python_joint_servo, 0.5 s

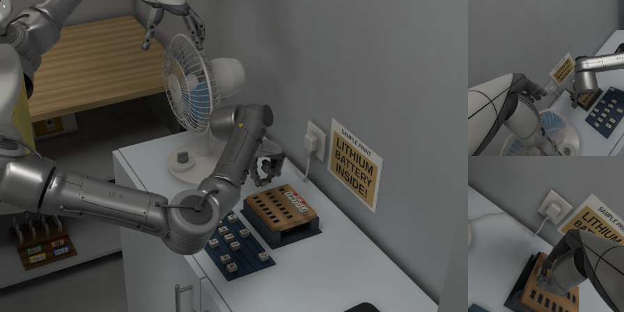R joints 66 23 -52 82 -139 76 -135, 676 67 899, 0 0 -100, 95 32 -1, 5, tips 16 35 134, 18 65 136, 7 47 69, -11 45 61. L joints 103 68 -52 119 -89 101 -107, 465 145 1248, 0 0 -100, -100 0 0, 104, tips 9 10 133, 25 -112 135, 6 -113 135, -11 -113 131. Torso joints 699. Base. Camera 355 -1420 1990, 13 82 -56, 99 -16 1
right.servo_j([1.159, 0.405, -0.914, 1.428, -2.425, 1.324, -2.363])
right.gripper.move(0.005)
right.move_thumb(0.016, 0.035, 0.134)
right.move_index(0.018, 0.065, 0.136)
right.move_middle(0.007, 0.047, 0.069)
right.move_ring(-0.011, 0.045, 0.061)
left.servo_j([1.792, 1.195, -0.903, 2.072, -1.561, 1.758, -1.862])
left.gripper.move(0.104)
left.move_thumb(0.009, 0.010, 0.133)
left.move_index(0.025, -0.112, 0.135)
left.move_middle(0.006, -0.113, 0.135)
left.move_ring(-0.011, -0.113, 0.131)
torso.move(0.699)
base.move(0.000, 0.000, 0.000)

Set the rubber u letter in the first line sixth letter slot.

right.servo_j([1.177, 0.371, -0.893, 1.208, -2.399, 1.194, -2.503])
right.gripper.move(0.000)
right.move_thumb(0.018, 0.053, 0.128)
right.move_index(0.020, 0.048, 0.130)
right.move_middle(0.007, 0.048, 0.068)
right.move_ring(-0.011, 0.046, 0.061)
left.servo_j([1.792, 1.196, -0.902, 2.073, -1.560, 1.758, -1.861])
